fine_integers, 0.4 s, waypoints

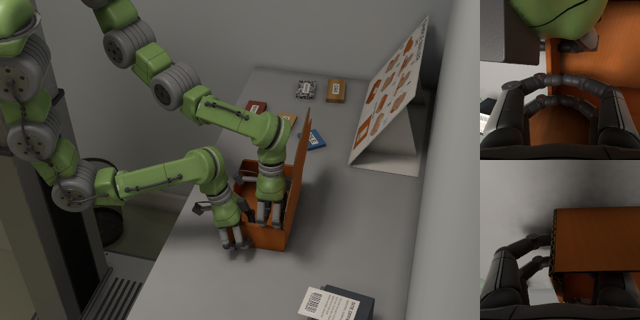R 512 -93 14, 36 2 -93, -5 100 0, 7, tips 19 -13 129, 18 10 127, -18 10 127, -18 -12 128. L 576 -74 75, 4 -15 -99, -6 99 -15, 0, tips 18 9 130, 18 -4 128, -18 -6 129, -18 7 130. Base. Camera 876 -1179 1253, -24 72 -65, 96 29 -4
51219,-9265,1380,-681,27768,147,659,1872,-1284,12871,1842,975,12704,-1842,986,12656,-1842,-1182,12787,57619,-7426,7548,-902,30940,-2356,0,1831,921,13005,1842,-424,12839,-1842,-617,12949,-1842,704,13012,0,0,0

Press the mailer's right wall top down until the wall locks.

51057,-9220,1349,-721,27771,108,0,1872,-897,12772,1842,594,12615,-1842,485,12561,-1842,-523,12600,57424,-7379,8238,-914,30940,-2201,46,1831,724,12894,1842,-328,12866,-1842,-451,12912,-1842,450,12828,12,-1,1
